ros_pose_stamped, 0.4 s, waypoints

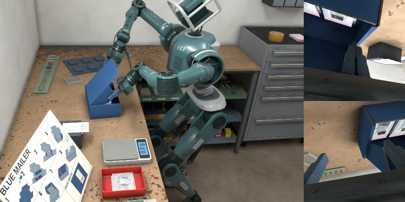R 454 -173 130, 46 23 -86, -21 97 15, 110. L 491 102 112, 74 -1 -67, -3 100 -5, 2. Base. Camera 749 1500 913, -28 -82 -50, -96 29 6
right_pose: {position: {x: 0.4539, y: -0.1729, z: 0.1296}, orientation: {x: -0.084, y: 0.960, z: 0.098, w: 0.250}}
right_gripper: {position: 0.1100}
left_pose: {position: {x: 0.4905, y: 0.1018, z: 0.1120}, orientation: {x: -0.025, y: 0.913, z: -0.015, w: 0.408}}
left_gripper: {position: 0.0020}
base: {forward: 0.0000, left: 0.0000, turn_left: 0.000}

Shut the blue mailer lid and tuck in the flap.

right_pose: {position: {x: 0.5192, y: -0.1831, z: 0.1589}, orientation: {x: -0.211, y: 0.957, z: 0.152, w: 0.125}}
left_pose: {position: {x: 0.4916, y: 0.1022, z: 0.1107}, orientation: {x: -0.025, y: 0.914, z: -0.014, w: 0.405}}
left_gripper: {position: 0.0005}
base: {forward: -0.0001, left: 0.0001, turn_left: 0.000}
